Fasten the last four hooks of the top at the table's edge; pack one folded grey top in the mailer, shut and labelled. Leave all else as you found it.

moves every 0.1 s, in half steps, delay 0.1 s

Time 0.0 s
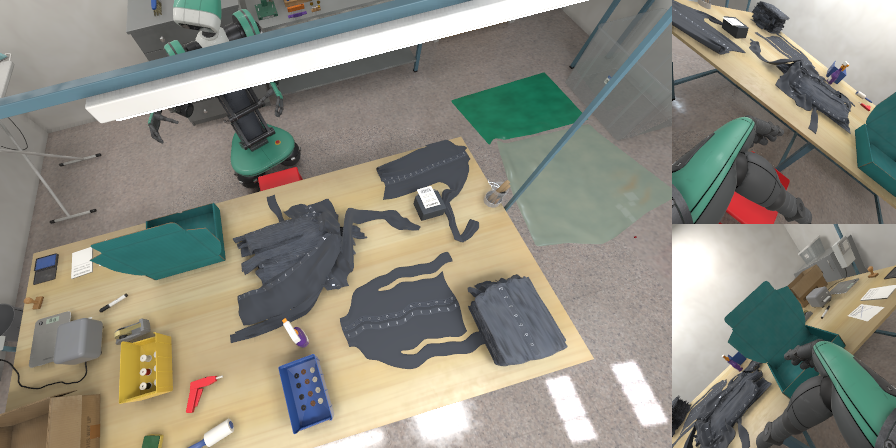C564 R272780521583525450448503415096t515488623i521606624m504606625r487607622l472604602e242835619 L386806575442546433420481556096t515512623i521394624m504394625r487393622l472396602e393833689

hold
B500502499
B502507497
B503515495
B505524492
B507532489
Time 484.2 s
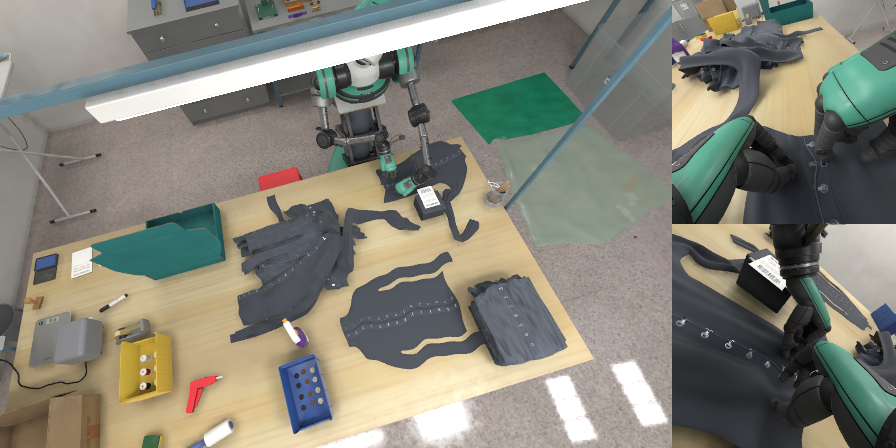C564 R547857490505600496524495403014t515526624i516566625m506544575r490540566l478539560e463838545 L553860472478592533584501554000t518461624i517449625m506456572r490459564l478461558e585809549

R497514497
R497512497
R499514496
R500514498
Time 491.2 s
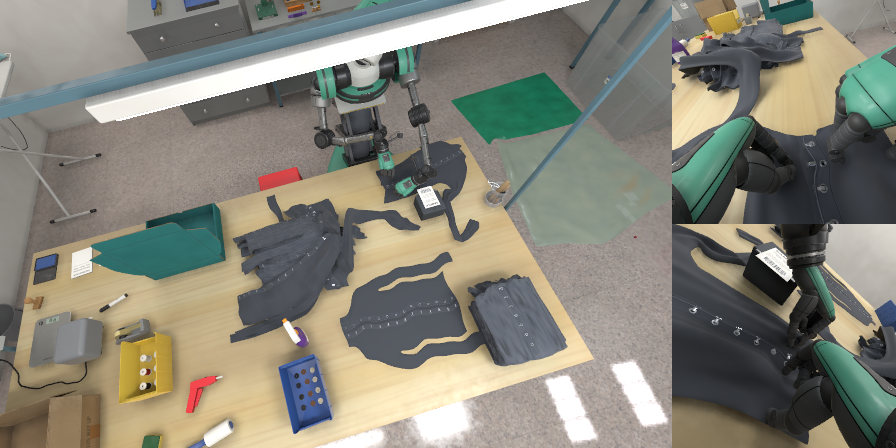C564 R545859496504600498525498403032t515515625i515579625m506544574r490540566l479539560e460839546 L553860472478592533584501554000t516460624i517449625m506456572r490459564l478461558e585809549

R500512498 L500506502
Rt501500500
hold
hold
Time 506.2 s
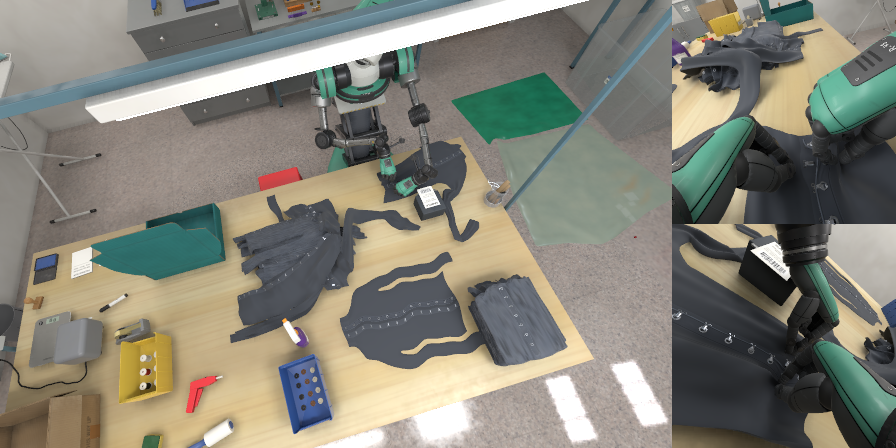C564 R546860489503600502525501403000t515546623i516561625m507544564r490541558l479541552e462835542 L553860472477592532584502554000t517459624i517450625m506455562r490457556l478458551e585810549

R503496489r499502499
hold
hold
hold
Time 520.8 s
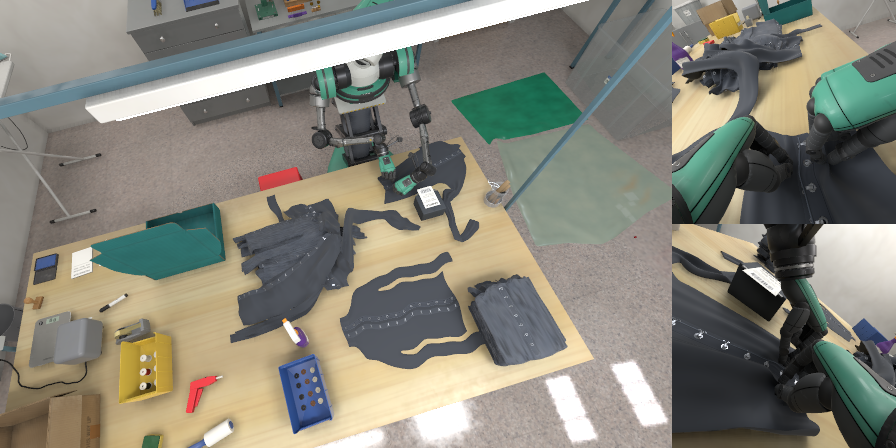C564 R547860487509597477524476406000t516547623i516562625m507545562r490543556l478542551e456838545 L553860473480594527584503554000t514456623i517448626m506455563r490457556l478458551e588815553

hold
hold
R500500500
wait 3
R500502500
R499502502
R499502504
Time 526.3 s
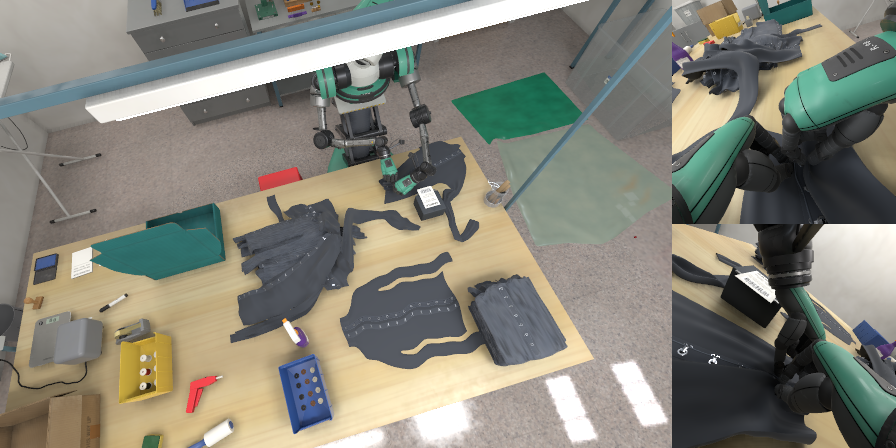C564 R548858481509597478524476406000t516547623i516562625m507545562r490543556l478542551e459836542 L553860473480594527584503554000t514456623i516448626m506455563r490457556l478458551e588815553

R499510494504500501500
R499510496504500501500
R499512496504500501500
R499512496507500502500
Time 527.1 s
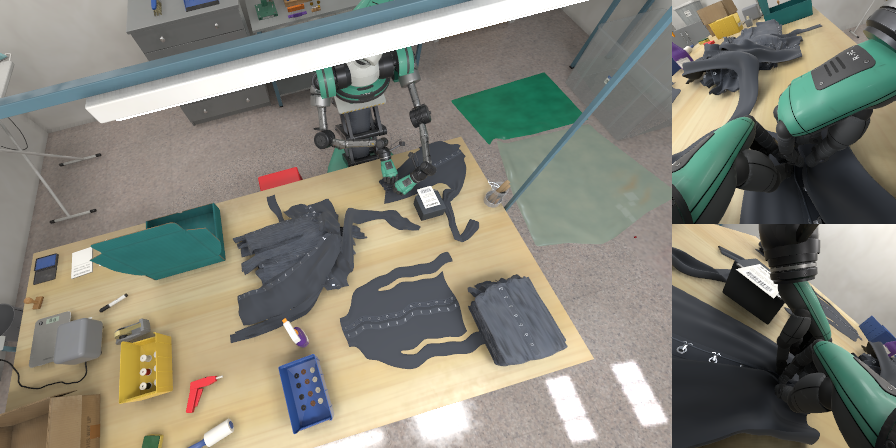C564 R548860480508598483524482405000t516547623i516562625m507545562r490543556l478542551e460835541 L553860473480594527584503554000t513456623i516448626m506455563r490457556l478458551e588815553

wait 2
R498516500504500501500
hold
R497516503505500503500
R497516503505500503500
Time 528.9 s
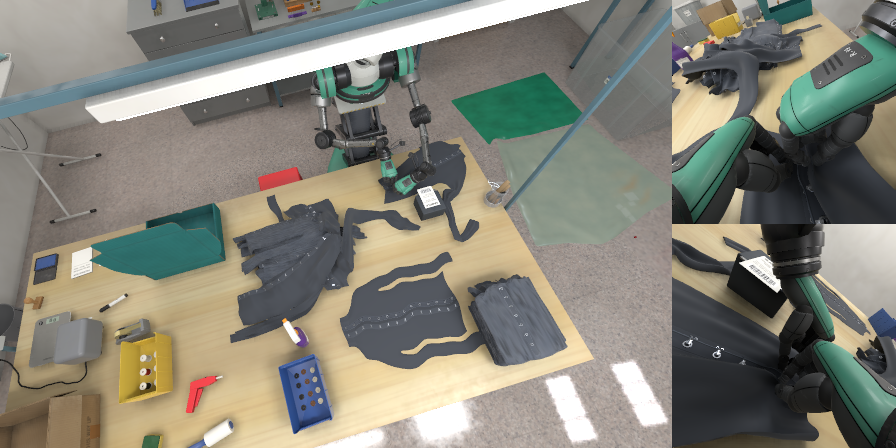C564 R548860482507599491525490404000t516547623i516562625m507545562r490543556l478542551e461835541 L553860473480594527584503554000t514456623i517448626m506455563r490457556l478458551e588815553

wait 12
R499514504
hold
R499516504503500503500
R497514505
R498514507
R498514507504500501500
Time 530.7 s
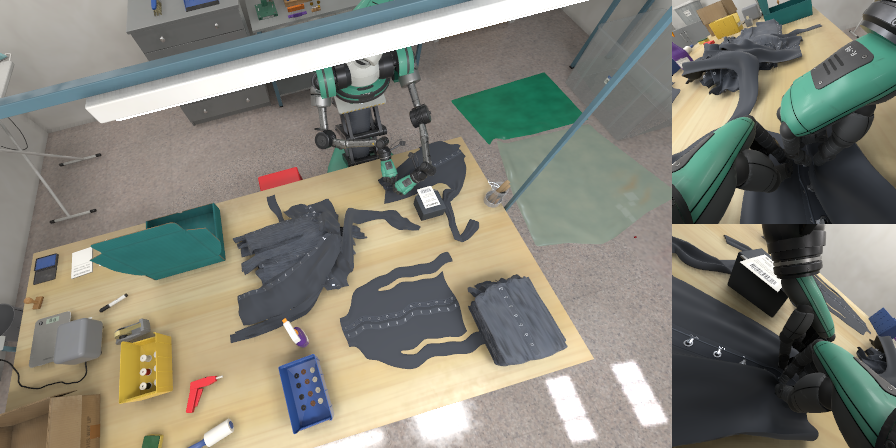C564 R548860483506599492525491404000t516547623i516562625m507545562r490543556l478542551e461835541 L553860473480594527584503554000t514456623i517448626m506455563r490457556l478458551e588815553

hold
R499514504
hold
R498514507
hold
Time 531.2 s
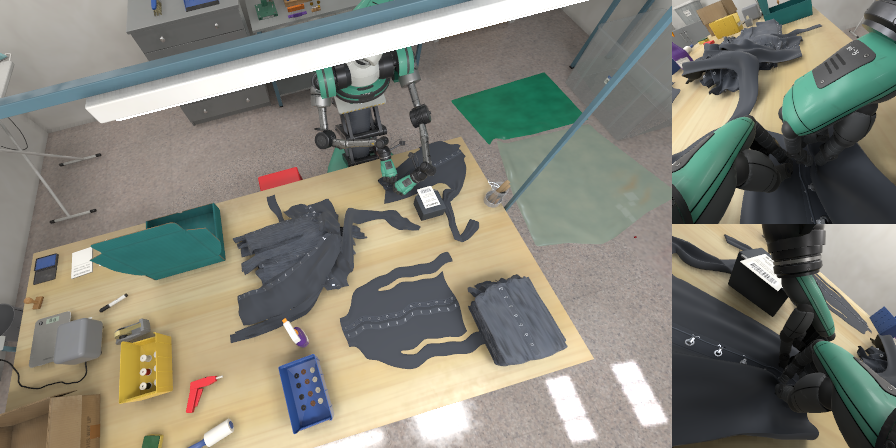C564 R547860483506600493525491403000t516547623i516562625m507545562r490543556l478542551e461835541 L553860473480594527584503554000t514456623i517448626m506455563r490457556l478458551e588815553

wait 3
R499514504
hold
R499514506
hold
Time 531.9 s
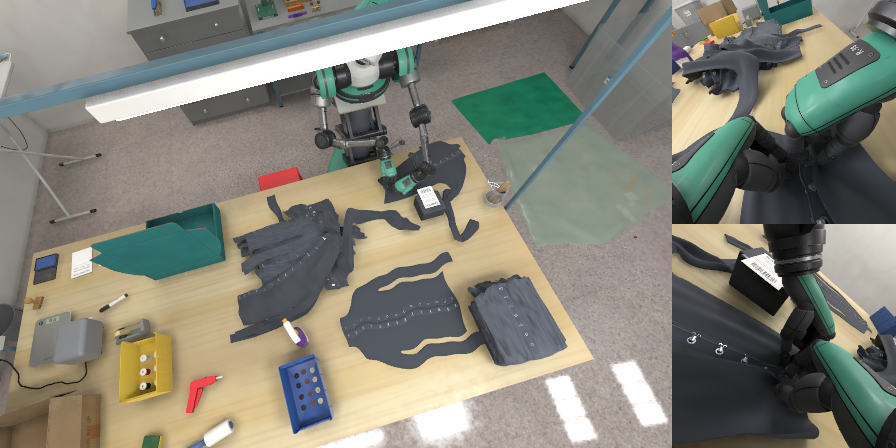C564 R547860484506600493525491403000t516547623i515562625m507545562r490543556l478542551e461835541 L553860473480594527584503554000t514456623i517448626m506455563r490457556l478458551e588815553

hold
R497512505
R498512507
hold
R499512504
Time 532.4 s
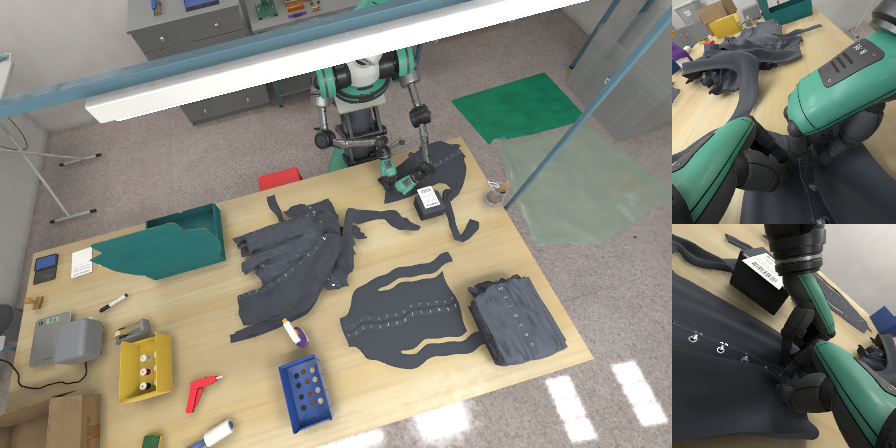C564 R547860485506600493525491403000t516547623i515562625m507545562r490543556l478542551e461835542 L553860473480594527584503554000t514456623i517448626m506455563r490457556l478458551e588815553

hold
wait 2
R499510504500500502500
R498508509498500500500
R498506511496500499500
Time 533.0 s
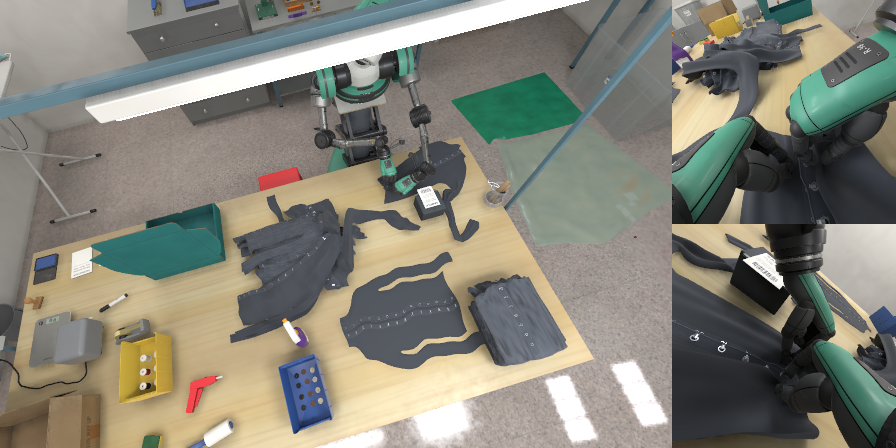C564 R547860485506600492524491403000t516547623i515562625m507545562r490543556l478542551e461836542 L553860473480594527584503554000t514456623i517448626m506455563r490457556l478458551e588815553

R498504509493500498500
R498504509493500498500
R498502509494500499500
R498502509494500499500
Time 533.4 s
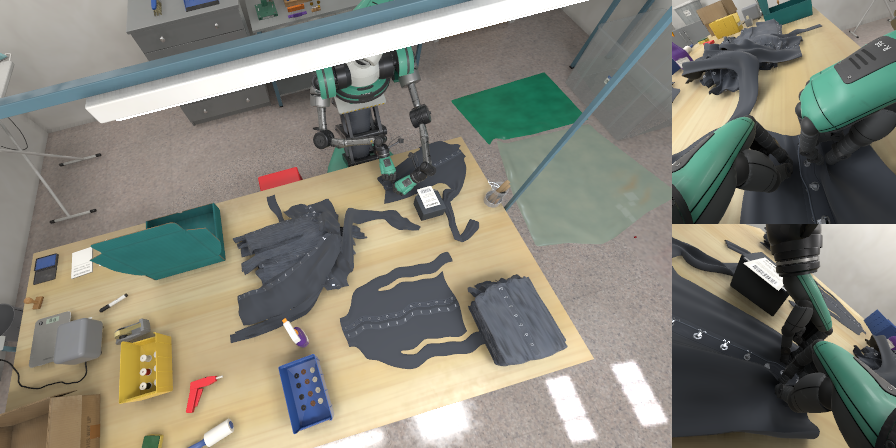C564 R547860487507599487524486404000t516547623i515562625m507545562r490543556l478542551e459837543 L553860473480594527584503554000t514456623i517448626m506455563r490457556l478458551e588815553

R500502508491500498500
R498502509491500498500
R498502507493500498500
R499500504
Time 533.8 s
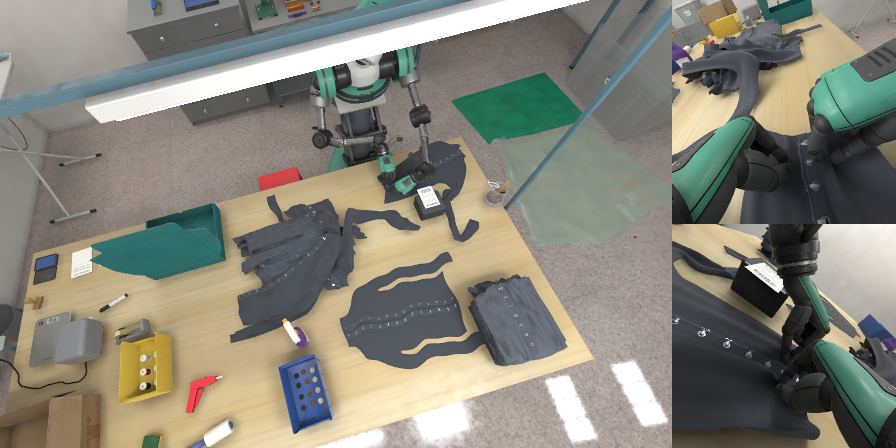C564 R546860488508598482524481405000t516547623i515562625m507545562r490543556l478542551e457838545 L553860473480594527584503554000t514456623i517448626m506455563r490457556l478458551e588815553

hold
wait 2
R501500496498500500500
R502496491496502499500
R503496487496502499500e500494492
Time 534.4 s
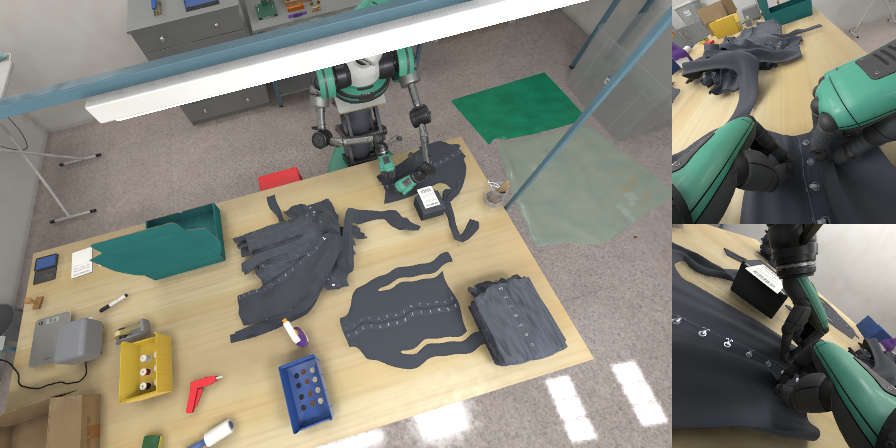C564 R546860488509598481524479405000t516547623i515562625m507545562r490543556l478542551e456838545 L553860473480594527584503554000t514456623i517448626m506455563r490457556l478458551e588815553

R505494486496500499500
R505496486
R505496486
R504496485
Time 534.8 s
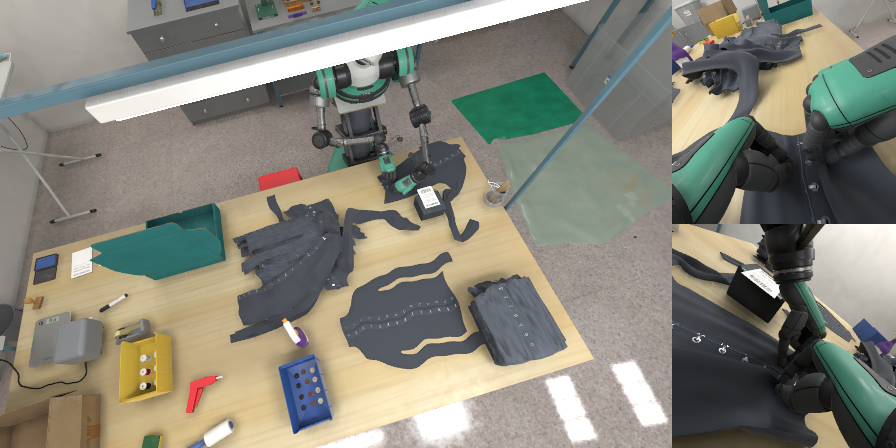C564 R547859486509597478524476406000t516547623i515562625m507545562r490543556l478542551e457837544 L553860473480594527584503554000t514456623i517448626m506455563r490457556l478458551e588815553

R504496485
R503498487
R503500487
R503502485
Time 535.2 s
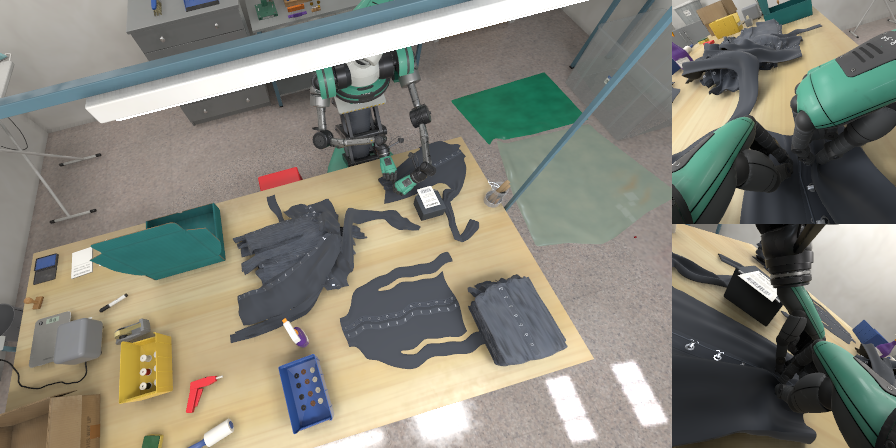C564 R548858484509597478524476406000t516547623i515562625m507545562r490543556l478542551e458836543 L553860473480594527584503554000t514456623i517448626m506455563r490457556l478458551e588815553

R503502485
R503504487502500500500
R502508489504500501500
R501512494507500502500
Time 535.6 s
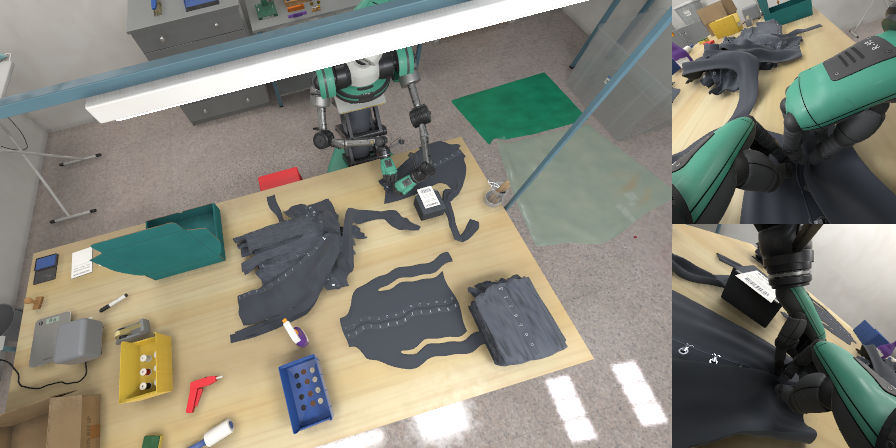C564 R548858481509597478524477406000t516547623i515562625m507545562r490543556l478542551e459836542 L553860473480594527584503554000t514456623i517448626m506455563r490457556l478458551e588815553

R499514496507500502500
R499516496507500502500
R499516496
R499516496504500501500
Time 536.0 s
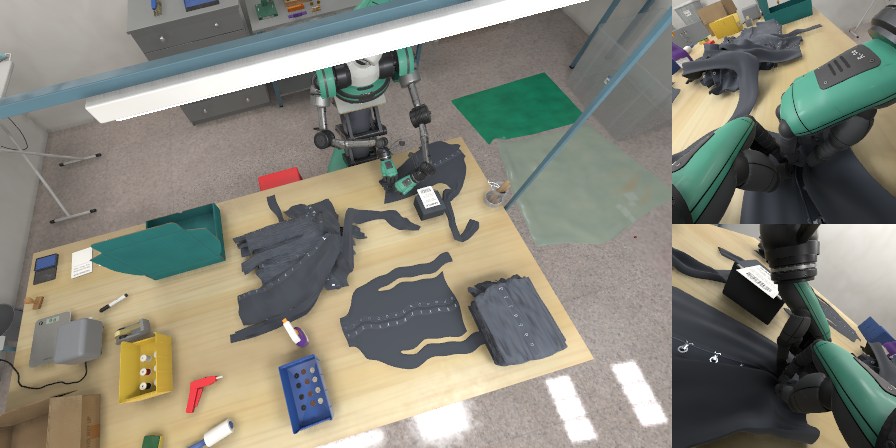C564 R548860481508598482524481405000t516547623i516562625m507545562r490543556l478542551e460835542 L553860473480594527584503554000t514456623i517448626m506455563r490457556l478458551e588815553

hold
hold
R498514500503500503500
R497514503505500503500
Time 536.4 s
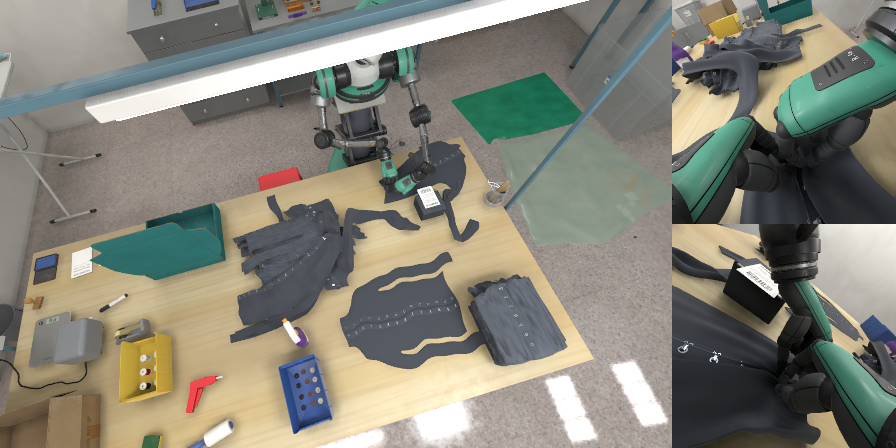C564 R548860480509598483524482405000t516547623i516562625m507545562r490543556l478542551e460835541 L553860473480594527584503554000t513456623i517448626m506455563r490457556l478458551e588815553

R497514505505500503500
R496514507507500502500
R498514507
R498514507507500502500
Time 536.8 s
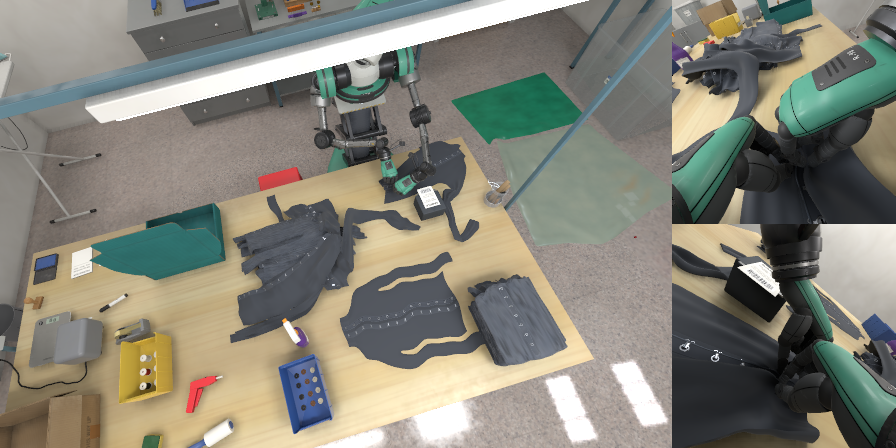C564 R548860481508599485524484404000t516547623i516562625m507545562r490543556l478542551e460835541 L553860473480594527584503554000t514456623i517448626m506455563r490457556l478458551e588815553

R498512507
R496512507
R496510507
R496510507
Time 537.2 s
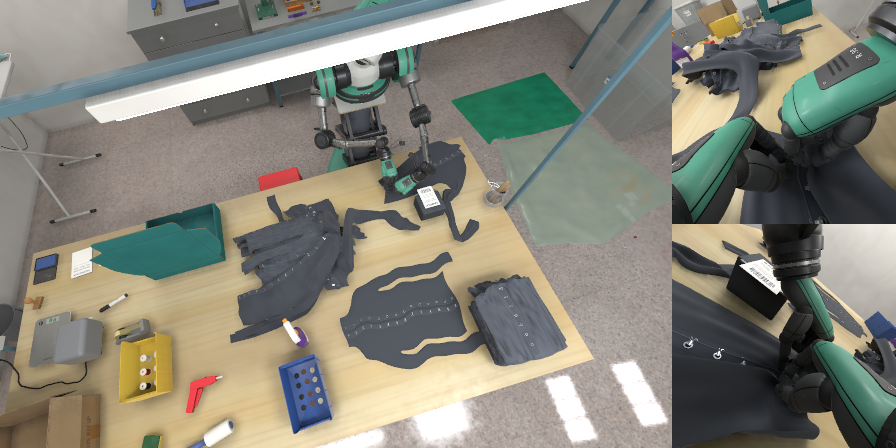C564 R548860482507599488525486404000t516547623i516562625m507545562r490543556l478542551e460835541 L553860473480594527584503554000t514456623i517448626m506455563r490457556l478458551e588815553

R498508509500500500500
R498506509498500500500
R498506509498500500500
R498506509498502500500
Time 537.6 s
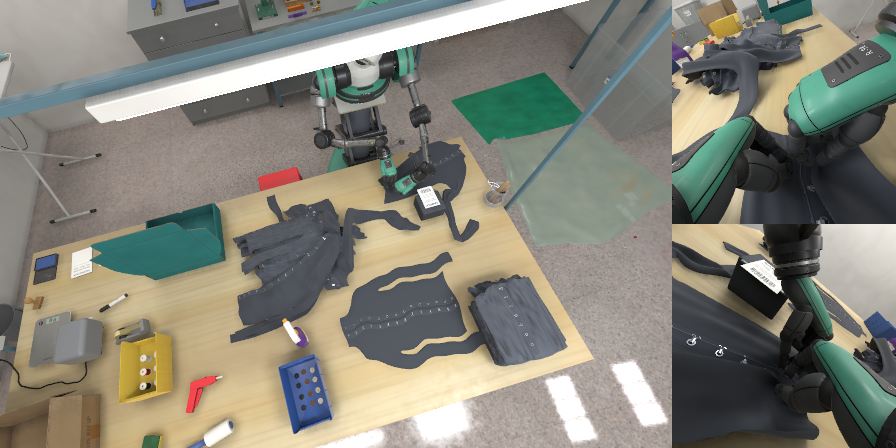C564 R548860484508599487525485404000t516547623i516562625m507545562r490543556l478542551e460836542 L553860473480594527584503554000t514456623i517448626m506455563r490457556l478458551e588815553

R498506509496500501500
R498504509496500499500
hold
hold
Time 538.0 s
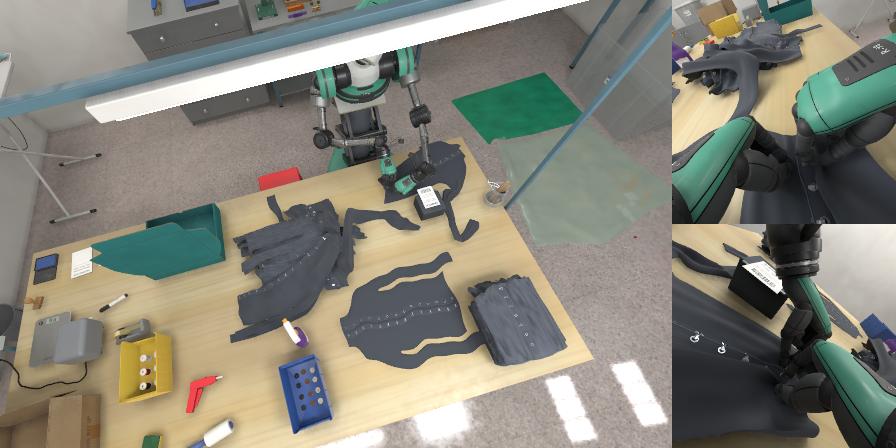C564 R547860485508598484524483405000t516547623i516562625m507545562r490543556l478542551e459837543 L553860473480594527584503554000t514456623i517448626m506455563r490457556l478458551e588815553

hold
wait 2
R500502500496500499500 L500506502
R500502500491500498500 L500500502504500499500
R499504502489500497500 L500494500504500501500
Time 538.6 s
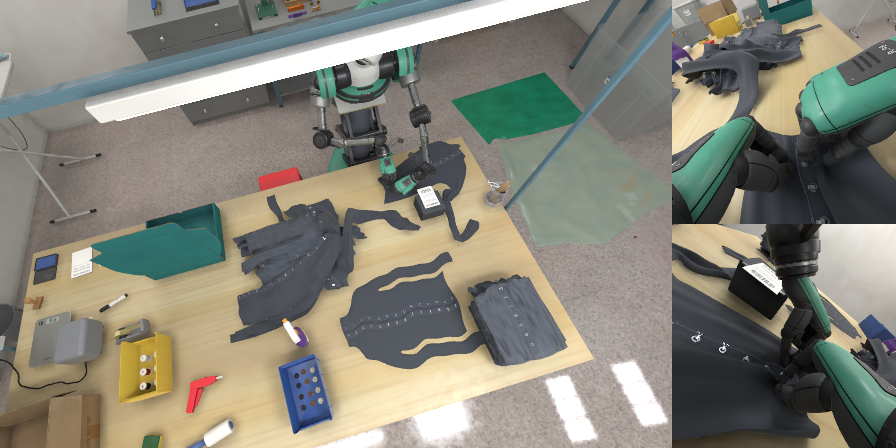C564 R547860485508598482524480405000t516547623i516562625m507545562r490543556l478542551e458837544 L553860473480594528584502554000t514456623i517448626m506455563r490457556l478458551e588815553

R499502502489500497500 L500488500
R500502502487500497500 L499488504503500503500
R500502502487502497500e490500502 L497490511505500503500
R500502502487502497500 L493496514507500504500
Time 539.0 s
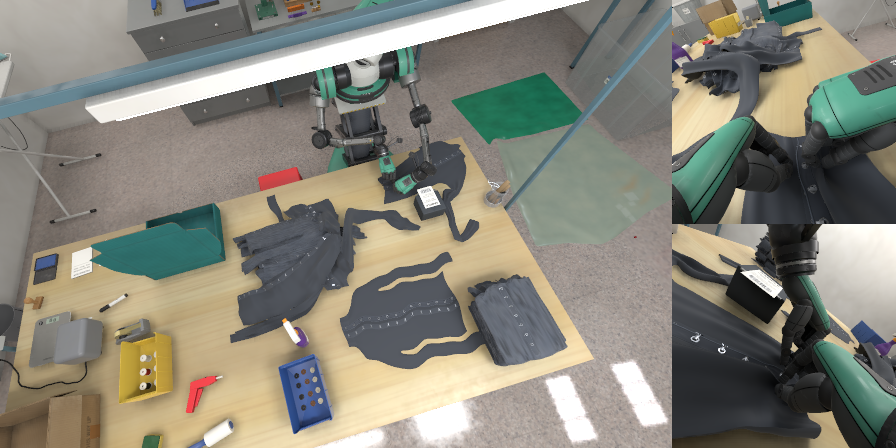C564 R547860485510596474523472407000t516547623i516562625m507545562r490543556l478542551e456838545 L553858473479593530584502554000t513457623i517449626m506455563r490457556l478458551e588814552

R499502502489500497500 L493498512507500504500
L496500509i504523490
hold
hold
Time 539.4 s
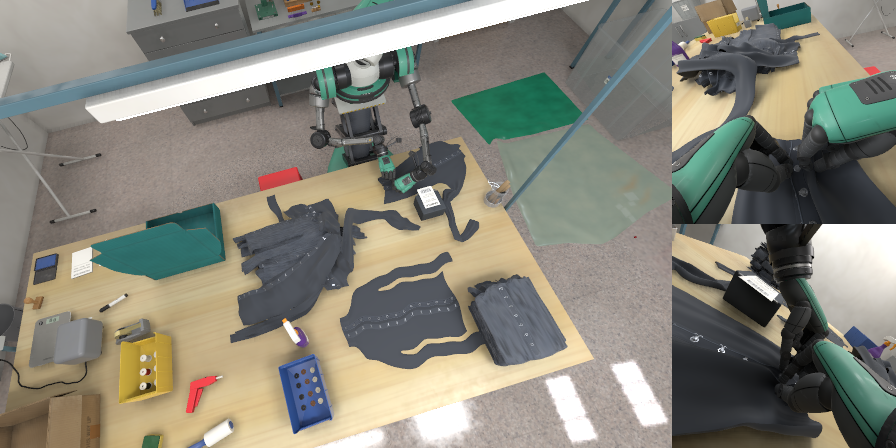C564 R547860486512594468523466409000t516547623i516562625m507545562r490543556l478542551e454838546 L552858476477591533584502554000t513457623i517449626m506455563r490457556l478458551e588815553

Lt503491496i502511495m500499498r500499498l500499498
Lt502499499i501503499
Lt501499499m500501501r500501501l501501501
Li500503499m500502504r500502503l501502503
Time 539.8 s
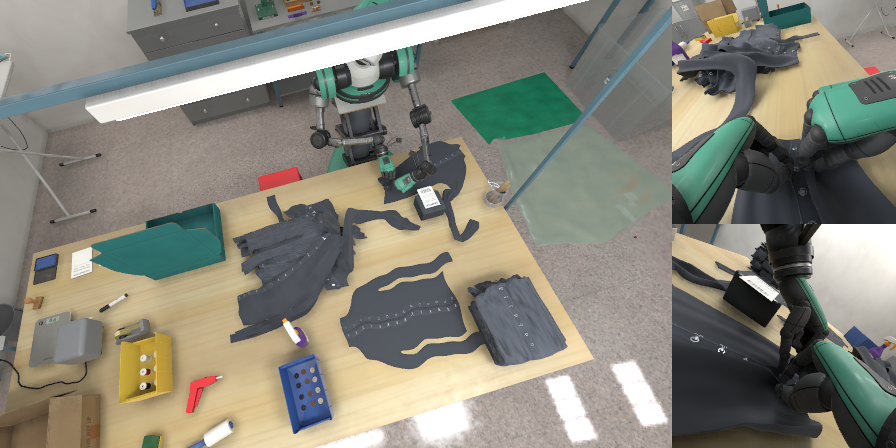C564 R547860486512594468523466409000t516547623i516562625m507545562r490543556l478542551e454838546 L552858476477591533584502554000t514458623i518448626m506454561r490456555l477457550e588816553

L498502500m500501505r500502504l501502504
L495504505m500500504r500501503
L494506508
L498508507r500500501l501500501
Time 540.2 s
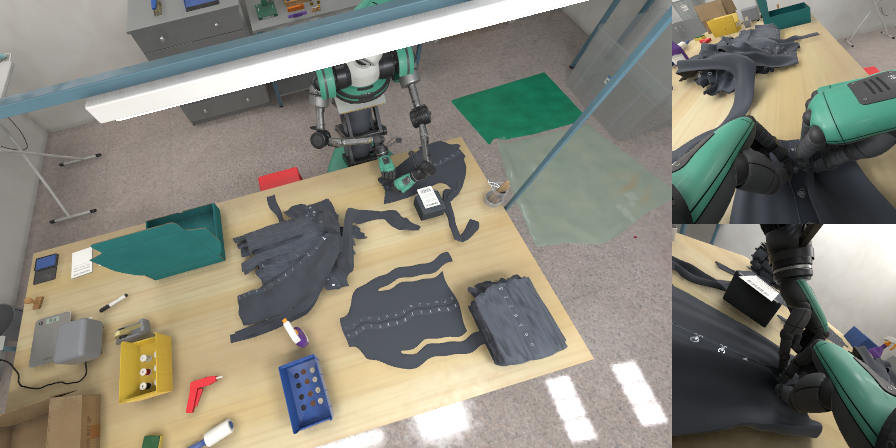C564 R547860486512594468523466409000t516547623i516562625m507545562r490543556l478542551e454838546 L551858476477591533584502554000t514459623i518448626m506456567r490458559l478459554e588816553

L499510502m500501501
L499512502t501490496i501513495r500500501
L498512500t502483493i503521491m500500499r500500499
L500514500t503480492i504522489m500499498r500500498l500499498
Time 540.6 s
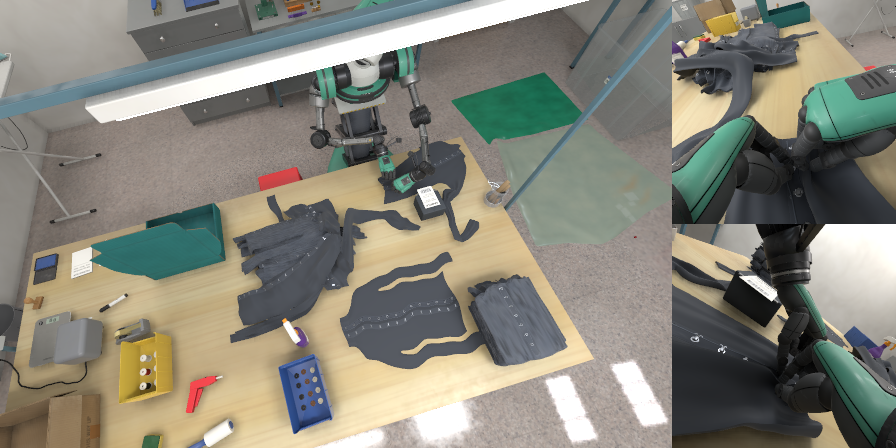C564 R547860486512594468523466409000t516547623i516562625m507545562r490543556l478542551e454838546 L551860477477591533584502554000t514458623i518450625m506456568r490458560l479460554e588817554

L500514500i504522489m500500497
Lm500500497r500499497
R501502498 Ll500500498
Lm500499498
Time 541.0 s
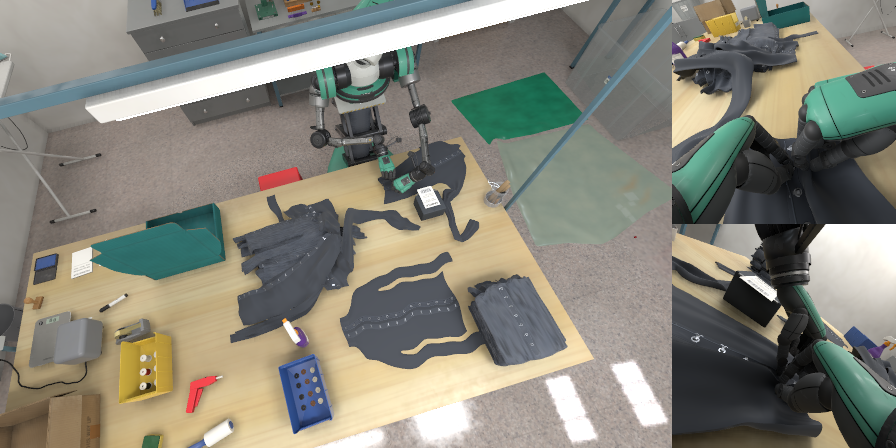C564 R547860486512594468523466409000t516547623i516562625m507545562r490543556l478542551e454838546 L551860477477591533584502554000t514458623i517450625m507456564r490458557l478459552e588817554

Lt503479492i504522489
hold
Ll500499500
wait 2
R500502500502500501500
R500502500507500502500
R500502500509500502500
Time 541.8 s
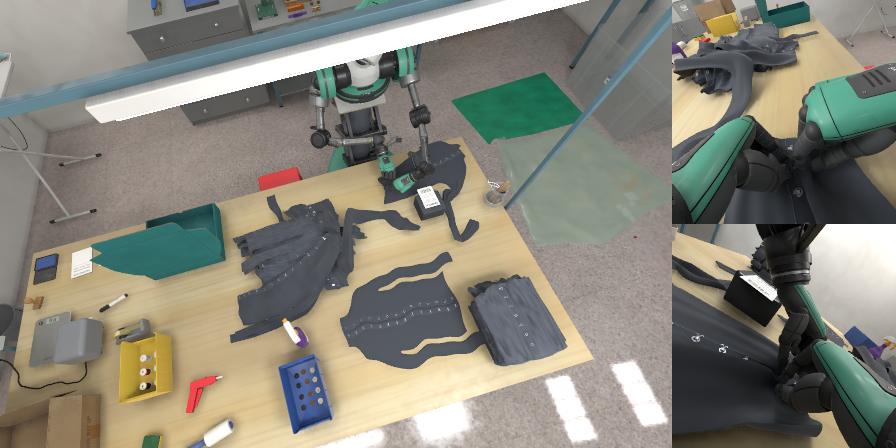C564 R547860486511594469523467408000t516547623i516562625m507545562r490543556l478542551e454838546 L551860477477591533584502554000t514457624i518450625m506455563r490457556l478458551e588817554

R498502500511500502500
R498502500507500502500
hold
L500510500
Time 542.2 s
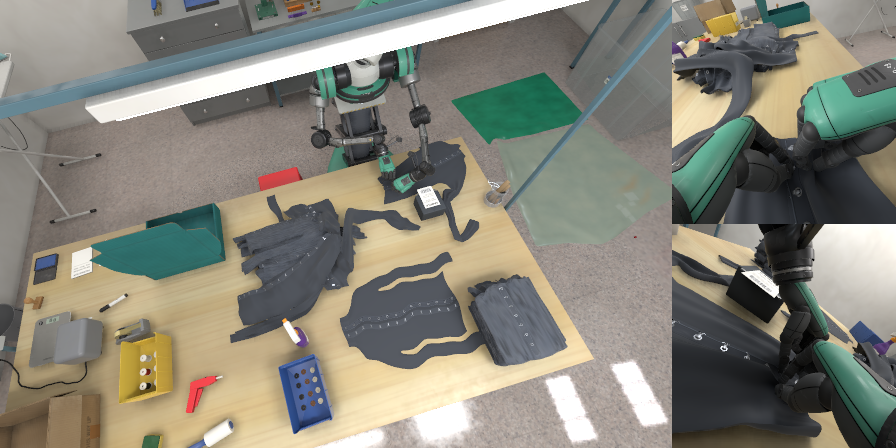C564 R547860487510596474523472407000t516547623i516562625m507545562r490543556l478542551e455838545 L551860477477591533584502554000t514457624i518450625m506455563r490457556l478458551e588817554

L500504500
L500500500
L500496500
L503494497
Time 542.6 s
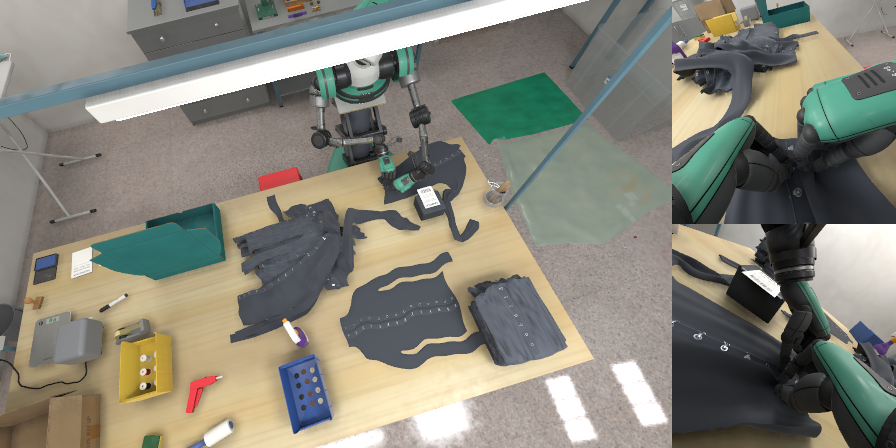C564 R547860487510596474523472407000t516547623i516562625m507545562r490543556l478542551e455838545 L551860477477591533584502554000t513457624i518450625m506455563r490457556l478458551e588817554

L504494493498500499500
L504494491
L504496491498500499500r500499499
L504496491498500499500
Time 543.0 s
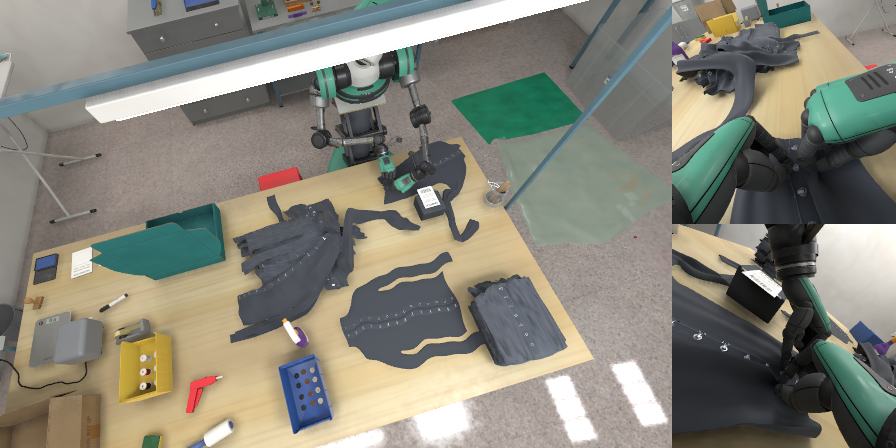C564 R547860486510596474523472407000t516547623i516562625m507545562r490543556l478542551e455838545 L551859476477592532584502554000t512456623i518450625m506455563r490457556l478458551e588816553

L504496491495500497500
L502498493
R500500500
Lt505481492i503521490
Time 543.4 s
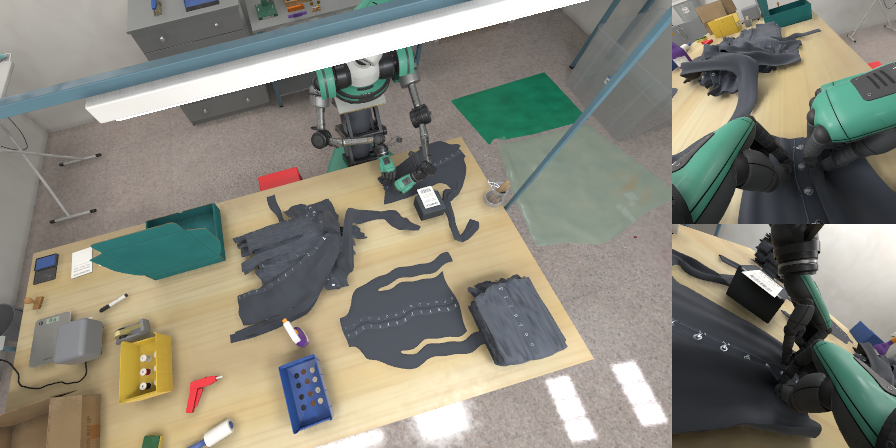C564 R547860486510596474523472407000t516547623i516562625m507545562r490543556l478542551e455838545 L552858474479593530584502554000t512456623i518450625m506455563r490456556l478458551e588815553

Lt504489496i502513495m500499498r499499498l500499498
Lt503498499i501504499m500499497
Lt503500499i500503499m500500501r500501501l501501501
Li499503499m500501504r500502503l501502503
L500502500m500502505r500502504l501502504
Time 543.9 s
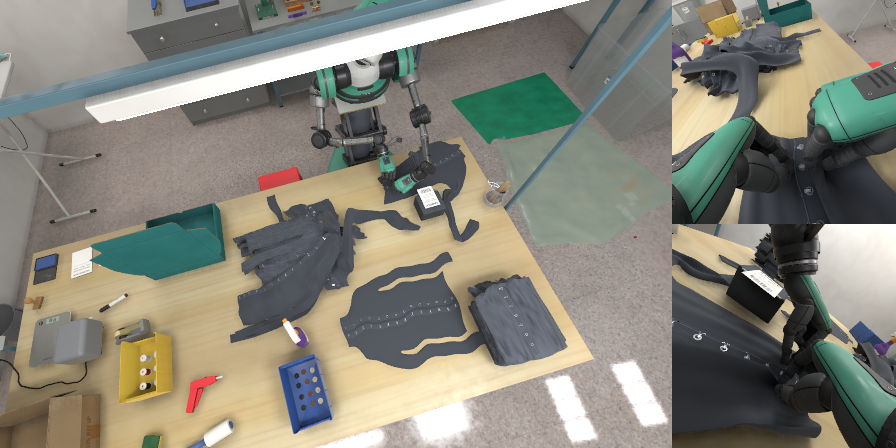C564 R547860486510596474523472407000t516547623i516562625m507545562r490543556l478542551e455838545 L552858474479593530584502554000t513458624i519449626m507454561r490456554l477457549e588815552

L500508500t501497499i500502499m500501504r500501503l501501503
L498512500r500501502
L499512502m500500502r500500502l501500501
L499512502t501497499r500500501
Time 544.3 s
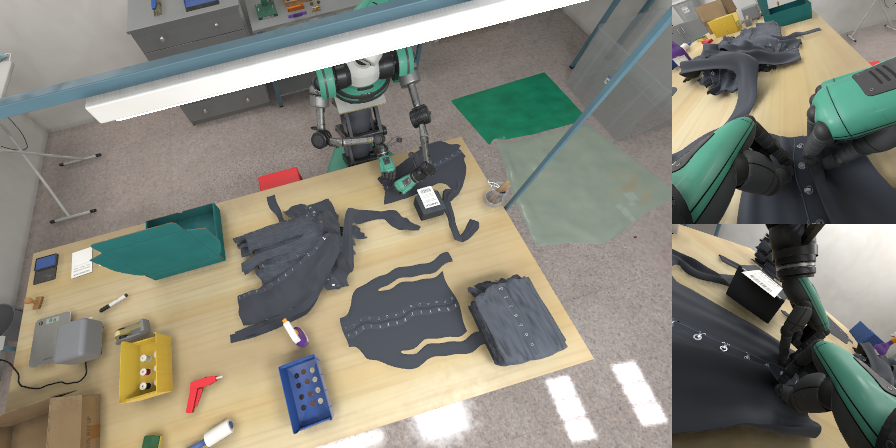C564 R547860486510596474523472407000t516547623i516562625m507545562r490543556l478542551e455838545 L552859474479593530584502554000t513460623i518450625m506456566r490458559l478459553e587815552

L498512500t502489496i501510496r500500501l500500501
L498512500t503481493i503518492m500500499r500500499l500500499
Lt504478491i503519490m500500497r500499498
L499512502r500499497l500499498
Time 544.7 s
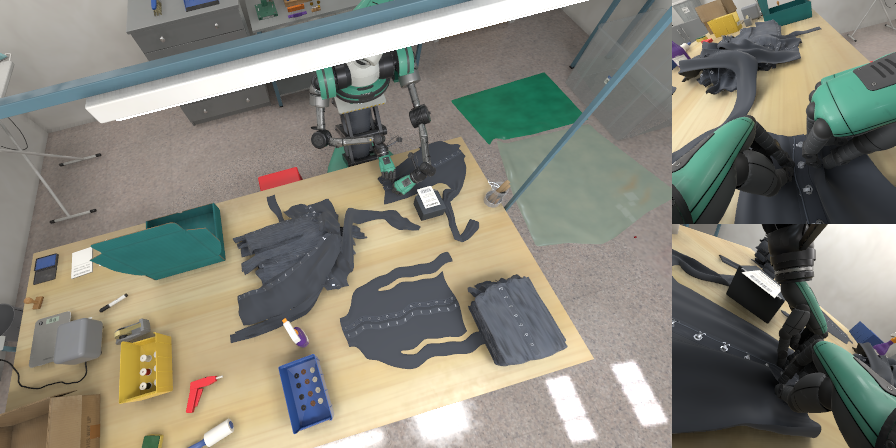C564 R547860487510596474523472407000t516547623i516562625m507545562r490543556l478542551e455838545 L552860474479593530584502554000t513460623i518453624m506456567r490458560l478459554e587815552

Lt505478492m500500497l500499498
Li504519490m500499498r500499498
hold
Li504521490l500500499
hold
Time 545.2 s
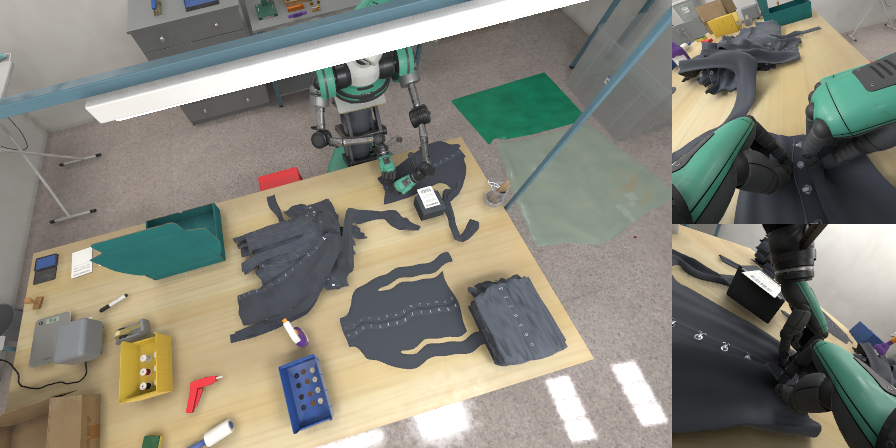C564 R547860487510596474523472407000t516547623i516562625m507545562r490543556l478542551e455838545 L552860474479593530584502554000t512458623i517451625m507455564r490457557l478458552e587815553

R500502498502500500500
R500502500 Lm500500499
R499502502504500501500
hold
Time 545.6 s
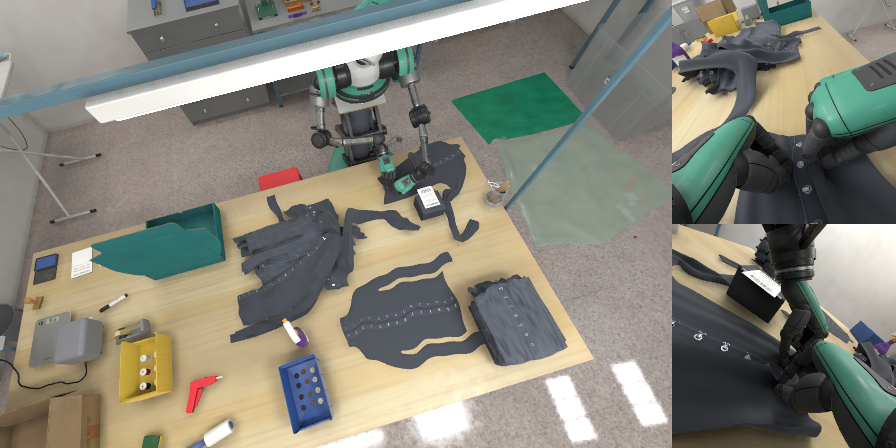C564 R547860487510596474523473407000t516547623i516562625m507545562r490543556l478542551e455838545 L552860474479593530584502554000t512458623i517451625m506455563r490457556l478459551e587815553

R499502502504500501500
R499502502
R499502502502500501500
Lr500500499
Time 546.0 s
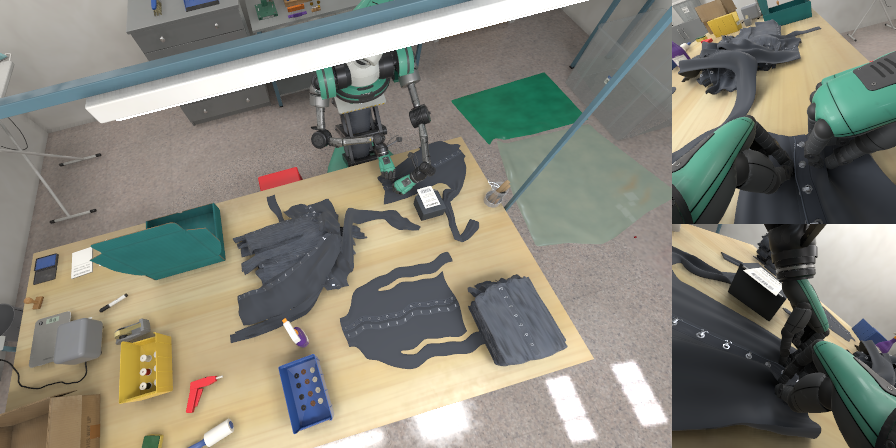C564 R547860488510597477523475406000t516547623i516562625m507545562r490543556l478542551e455838545 L552860474479593530584502554000t512458623i517451625m507455562r490457556l478459551e587815553

hold
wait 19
R500502500
R499502502
R499502504
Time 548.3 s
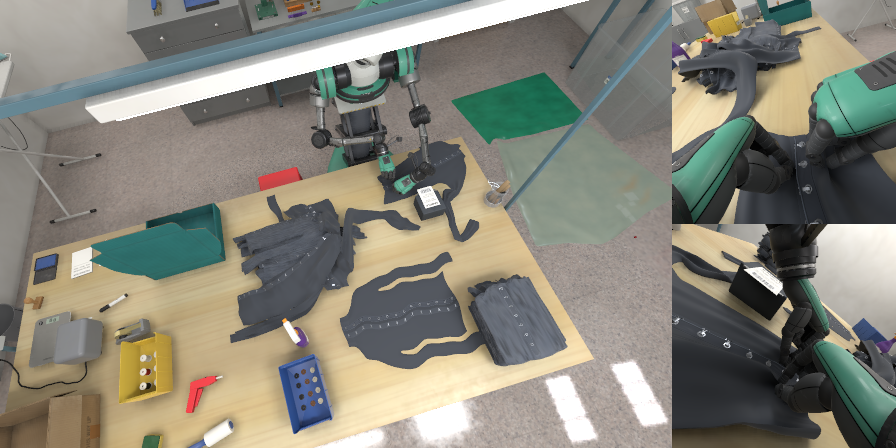C564 R546860488509597477524476406000t516547623i516562625m507545562r490543556l478542551e456838545 L552860474479593530584502554000t512458623i517451625m507455562r490457556l478459551e587815553

R499502504
R499502502
hold
hold
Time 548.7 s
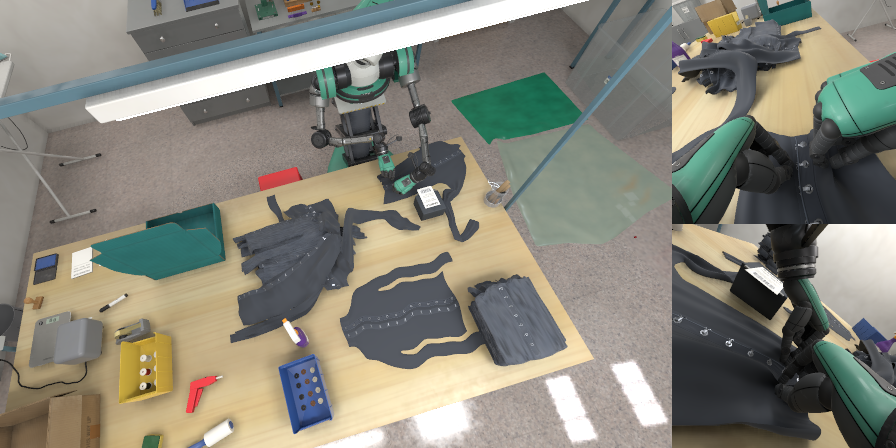C564 R546860489509597477524476406000t516547623i516562625m507545562r490543556l478542551e455838546 L552860474479593530584502554000t512458623i517451625m507455562r490457556l478459551e587815553

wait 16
R500502500
R499502502
R499502504
hold
R499502502
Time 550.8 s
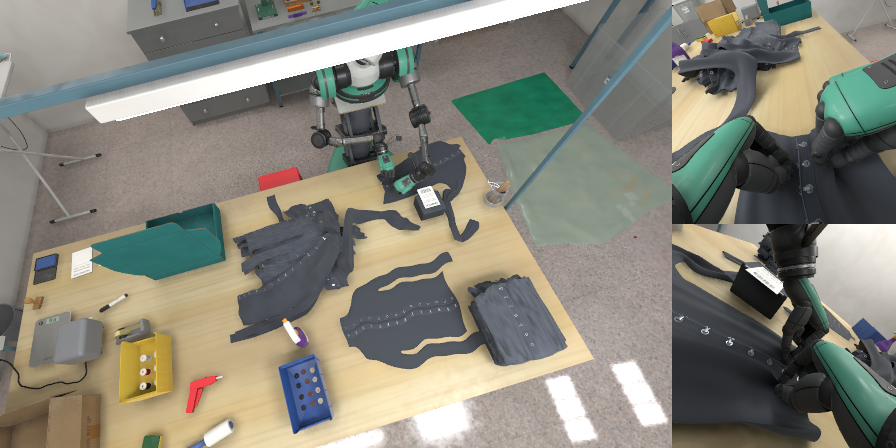C564 R546860490509597477524476406000t516547623i516562625m507545562r490543556l478542551e455838546 L552860474479593530584502554000t512458623i517451625m507455562r490457556l478459551e587815553

hold
hold
Lt505479492
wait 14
R500500500
R500500502
R499502504
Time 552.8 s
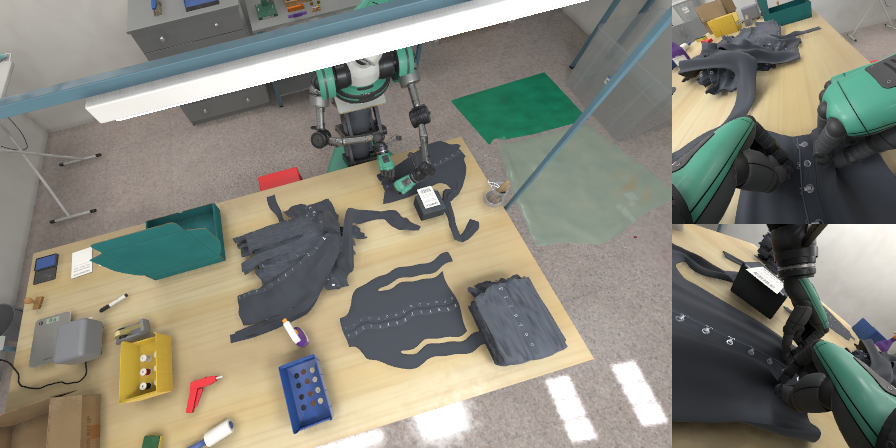C564 R546860490509597477524476406000t516547623i516562625m507545562r490543556l478542551e455838546 L552860474479593530584502554000t512458624i517451625m507455562r490457556l478459551e587815553

hold
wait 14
R500502498
R501502496
R502502493
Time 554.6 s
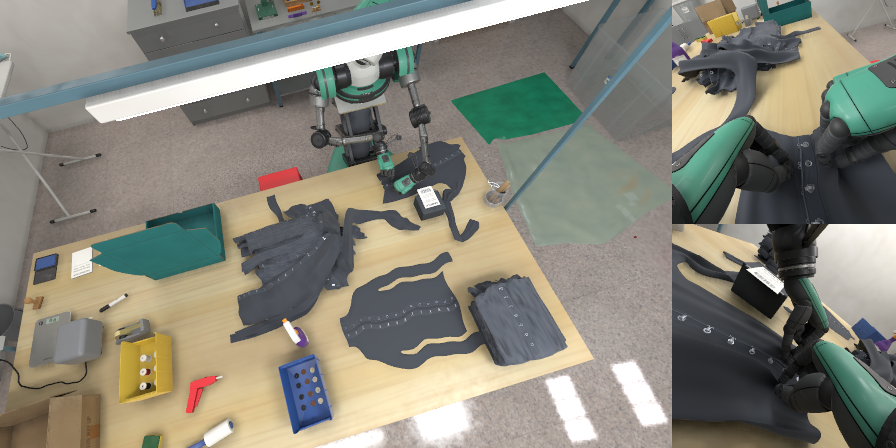C564 R546860491509597477524475406000t516547623i516562625m507545562r490543556l478542551e455839546 L552860474479593530584502554000t512458624i517451625m507455562r490457556l478459551e587815553

R502500493
R501500494
hold
hold
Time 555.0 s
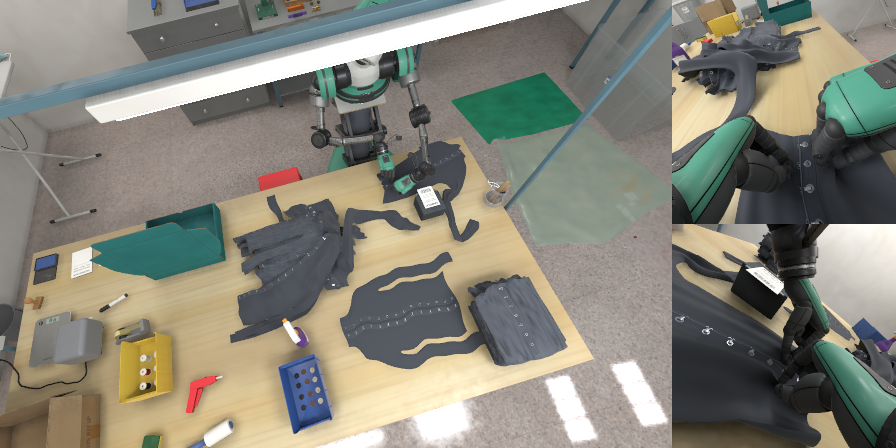C564 R546860490509597477524476406000t516547623i516562625m507545562r490543556l478542551e455838546 L552860474479593530584502554000t512458624i517451625m507455562r490457556l478459551e587815553

R500502498
hold
Rt501515493i503480493m500500501r500500501
Rt501503497i502488496m500500502r500499502l501499503
Rt500488501i500498500m500500506r500498506l501497505
Rt500483501i500503500m500499507r500497507l501498507
Rt499482502r500499507
